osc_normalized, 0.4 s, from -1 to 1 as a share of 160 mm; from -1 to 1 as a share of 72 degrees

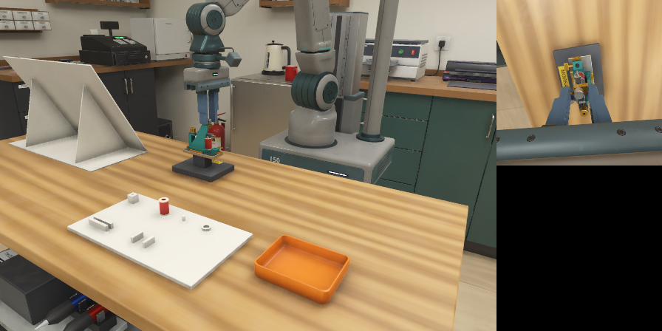R 413 -128 147, 0 0 -100, 100 -7 0, 23. Base. Camera 1090 414 353, -79 -50 -36, -54 84 1

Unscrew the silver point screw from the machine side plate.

[0.000, 0.001, 0.000, -0.006, -0.001, -0.532, 1.00, 0.000, 0.000, 0.000]
